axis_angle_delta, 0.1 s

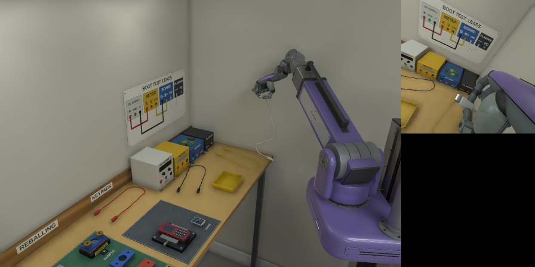R 292 -508 363, 12 18 -98, 83 -56 0, 0, tips 18 35 104, 19 61 104, 7 32 70, -8 28 64, -17 31 56. Base. Camera 442 953 845, 8 -91 -41, -100 -9 0

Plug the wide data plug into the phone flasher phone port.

position: 0.0 0.0 0.0; rotation: -0.08 0.34 0.94 0.1; thumb: 0.1 0.6 -0.3; index: 0.0 -0.6 -0.3; middle: 0.0 0.0 0.0; ring: 0.0 0.0 -0.2; little: 0.1 0.0 0.1
base: 0.0 0.0 0.0
